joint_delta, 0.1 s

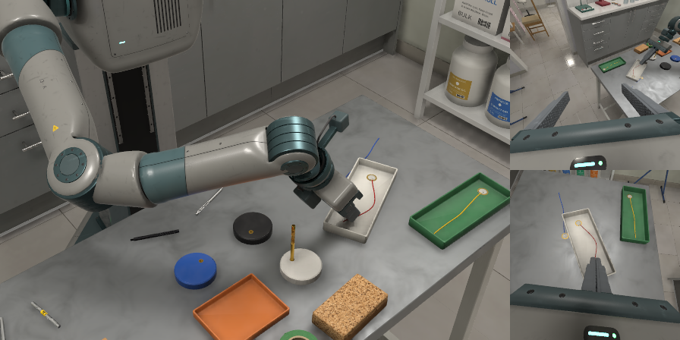R joints 69 9 -59 74 -98 83 -38, 683 107 29, -4 55 -84, 100 7 0, 0. L joints -15 71 67 119 -81 92 5, 445 555 290, 74 -26 -63, -28 -96 7, 128. Torso joints 623. Camera 1274 -469 817, -64 41 -65, 54 84 -1

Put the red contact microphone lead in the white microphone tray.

R499503500495500499491503
